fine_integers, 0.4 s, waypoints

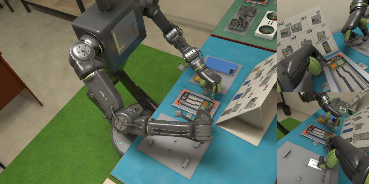R 486 -118 45, -37 -1 -93, -2 100 0, 19, tips 17 23 107, 17 71 108, 7 44 74, -10 40 66, -21 39 60. L 496 48 49, 32 -37 -87, -92 9 -37, 0, tips 21 -44 80, 18 -48 125, 6 -44 74, -10 -40 66, -22 -39 59. Base. Camera 750 -620 1010, -47 43 -77, 81 56 -18
48576,-11808,4451,345,-27661,31,1902,1675,2312,10652,1675,7073,10777,661,4354,7390,-969,4011,6610,-2103,3942,5972,49597,4778,4853,-19656,23166,-7908,0,2142,-4365,8038,1760,-4791,12461,622,-4371,7430,-954,-4031,6588,-2206,-3854,5940,0,0,0

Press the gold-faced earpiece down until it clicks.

47881,-16031,2190,600,-27236,86,1902,1682,2258,10656,1728,7025,10772,662,4355,7401,-970,4014,6577,-2175,3917,5899,49750,4567,4732,-19668,23159,-7912,0,2144,-4374,8028,1761,-4783,12466,622,-4339,7428,-961,-4008,6635,-2211,-3848,6009,7,6,0
